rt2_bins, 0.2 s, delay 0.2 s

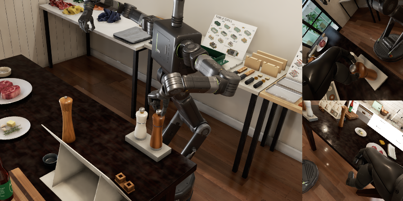R 371 -399 302, -16 19 -97, 76 64 0, 15, tips 17 26 107, 18 68 107, 6 44 74, -10 40 66, -21 39 60. L 317 474 240, 1 0 -100, -5 100 0, 31, tips 15 -24 124, 24 -71 126, 7 -69 125, -10 -41 61, -22 -40 56. Base. Camera 941 1566 1056, -40 -76 -52, -90 43 7

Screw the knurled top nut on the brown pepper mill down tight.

0 129 128 128 128 128 128 214 128 128 128 128 128 128 128 128 128 128 128 128 128 128 128 129 128 127 128 128 186 172 128 128 128 128 128 128 128 128 128 128 128 129 128 128 129 128 128 128
